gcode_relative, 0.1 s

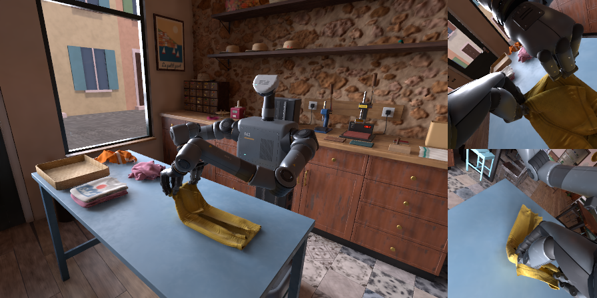R 451 -130 120, 0 -11 -99, 9 99 -11, 0, tips 15 39 124, 24 51 125, 6 52 126, -13 48 121. L 575 -126 119, 0 -12 -99, 12 99 -12, 0, tips 16 -38 123, 24 -51 125, 6 -51 125, -13 -48 121. Base. Camera 1111 549 562, -75 -59 -30, -62 78 2

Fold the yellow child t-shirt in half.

T1 G91 G1 X0.1 Y4.2 Z4.2
T2 G91 G1 X-0.9 Y4.7 Z4.0 A-0.4 B-0.1 C0.0 S0.0
